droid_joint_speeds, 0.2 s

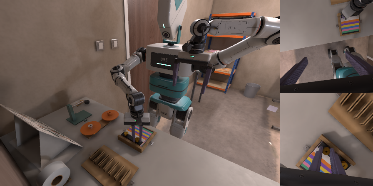R joints 78 -1 -89 63 78 -86 -149, 498 48 57, 0 0 -100, 56 -83 0, 24. L joints -22 130 56 123 135 -89 60, 304 216 350, 0 0 -100, 0 -100 0, 128. Torso joints 382. Base. Camera 904 367 623, -71 -52 -47, -59 80 0

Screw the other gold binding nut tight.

[-0.07, -0.01, 0.12, -0.01, -0.12, -0.08, 1.58, 1.00, 0.00, 0.00, 0.00, 0.00, 0.00, 0.00, 0.00, 0.00, 0.000, 0.000, 0.000, 0.00]
